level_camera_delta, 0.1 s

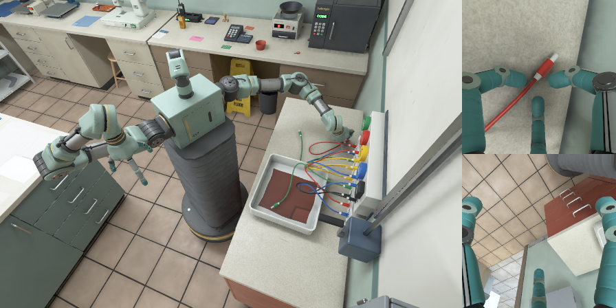R -397 691 495, 0 100 0, 100 0 8, 142, tips 0 -82 147, 71 41 147, -71 41 147. L 557 1106 901, 51 84 20, 78 -54 30, 31, tips 0 21 132, 21 -13 133, -21 -14 133. Base. Camera 1132, -6 79 61, 100 8 0

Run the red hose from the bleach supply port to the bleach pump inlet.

R499500500500500500500 L500493500500500500496t500500501i498502500m502502500 B500500500
